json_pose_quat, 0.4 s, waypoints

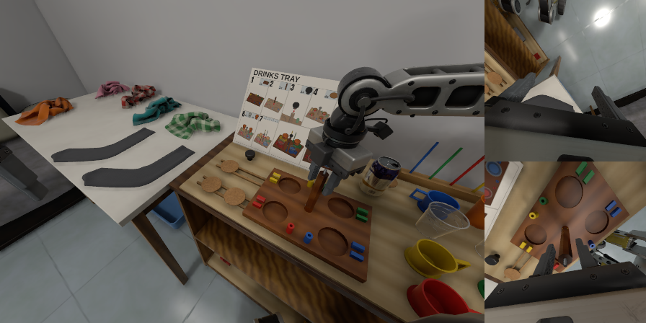R 348 -257 138, 0 0 -100, -98 -18 0, 40. L 345 300 244, 0 0 -100, 0 100 0, 110. Base. Head -13 41. Camera 122 -18 442, 73 -16 -66, -22 -98 0
{"right": {"position": [0.348, -0.257, 0.138], "rotation": [0.001, -0.767, 0.642, 0.001], "gripper": 0.040}, "left": {"position": [0.345, 0.300, 0.244], "rotation": [0.001, 0.000, 1.000, 0.000], "gripper": 0.110}, "base": [0.000, 0.000, 0.000], "head": [-0.221, 0.721]}

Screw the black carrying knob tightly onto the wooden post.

{"right": {"position": [0.354, -0.254, 0.209], "rotation": [-0.002, -0.785, 0.619, -0.001], "gripper": 0.054}}
